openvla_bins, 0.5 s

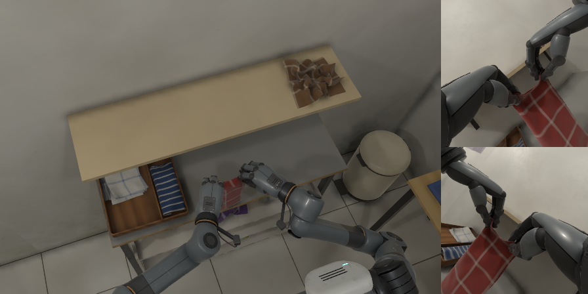R 74 97 1353, -55 -1 83, -57 -73 -38, 0, tips 17 41 122, 24 56 124, 6 58 124, -13 52 121. L -10 120 1337, 4 -22 98, -8 97 22, 0, tips 16 -40 125, 24 -54 126, 6 -52 127, -13 -47 121. Base. Camera 1501, 3 -48 -88

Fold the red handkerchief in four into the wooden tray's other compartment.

128 128 128 128 128 128 0 128 128 128 128 128 128 128 128 128 128 128 128 128 128 128 128 128 128 0 128 128 128 128 128 128 128 128 128 128 128 128 128 128 128
